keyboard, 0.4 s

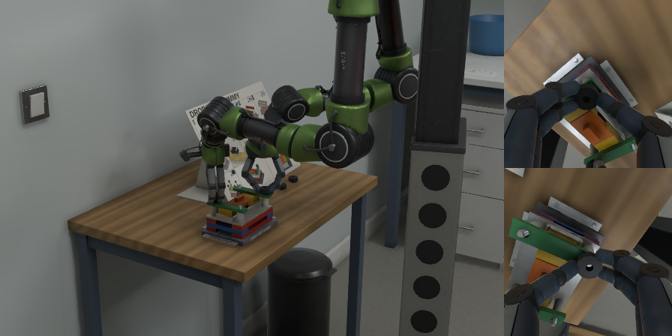R 32 737 1914, 4 100 0, 100 -4 1, 18, tips 0 -18 143, 12 17 145, -12 18 145. L -99 737 1857, 1 100 -4, -23 4 97, 18, tips 0 18 143, 12 -18 146, -12 -17 146. Base. Camera 848, 0 34 94, 100 0 0

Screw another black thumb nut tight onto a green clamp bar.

R> z8 thumb 0 -11 3 index 0 10 2 middle 0 10 2 L> e34 x14 thumb 0 7 4 index 0 -6 3 middle 0 -6 3
